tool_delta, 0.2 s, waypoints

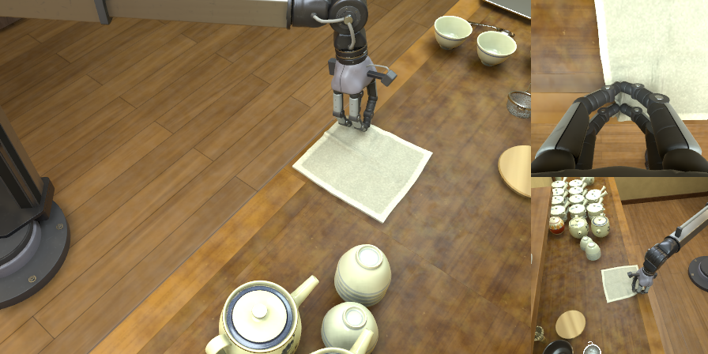R 200 769 745, 20 96 -18, -61 -2 -79, 0, tips 18 -2 148, 18 7 148, -18 8 147, -18 -7 148. Camera 791, 1 79 61, 100 -1 0

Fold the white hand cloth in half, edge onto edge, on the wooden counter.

R502502494490509496500t500529479i500459469m500460471r500541469
